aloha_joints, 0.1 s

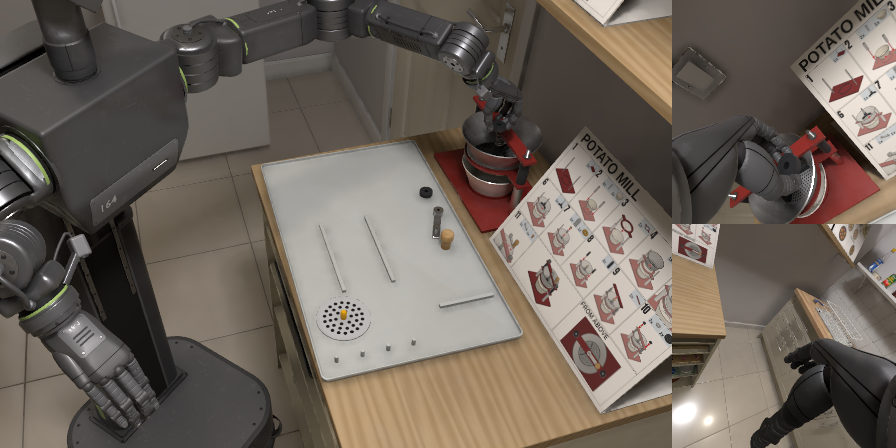R joints 142 87 -119 137 80 -80 51, 401 -299 318, 0 0 -100, 100 0 0, 81, tips 13 -10 103, 18 89 104, 3 90 105, -11 90 102, -24 88 86. L joints 84 75 -79 86 55 -78 65, 539 543 235, 0 -1 -100, -62 -79 0, 22, tips 13 -22 104, 18 -56 105, 3 -56 105, -10 -51 102, -23 -52 92. Torso joints 774. Base. Camera 848 -521 1012, -38 60 -70, 84 54 0
[1.466, 1.313, -1.380, 1.500, 0.967, -1.355, 1.127, 0.27, 0.013, -0.022, 0.104, 0.018, -0.056, 0.105, 0.003, -0.056, 0.105, -0.010, -0.051, 0.102, -0.023, -0.052, 0.092, 2.476, 1.517, -2.074, 2.394, 1.398, -1.396, 0.888, 1.00, 0.013, -0.010, 0.103, 0.018, 0.089, 0.104, 0.003, 0.090, 0.105, -0.011, 0.090, 0.102, -0.024, 0.088, 0.086, 0.774, 0.000, 0.000, 0.000]

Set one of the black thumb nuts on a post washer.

[1.526, 1.140, -1.442, 1.242, 0.918, -1.408, 1.234, 0.09, 0.014, -0.036, 0.100, 0.017, -0.047, 0.103, 0.004, -0.049, 0.103, -0.010, -0.051, 0.102, -0.023, -0.052, 0.092, 2.471, 1.519, -2.074, 2.395, 1.395, -1.394, 0.888, 1.00, 0.013, -0.010, 0.103, 0.018, 0.089, 0.104, 0.003, 0.090, 0.105, -0.011, 0.090, 0.102, -0.024, 0.088, 0.086, 0.775, 0.000, 0.000, 0.000]
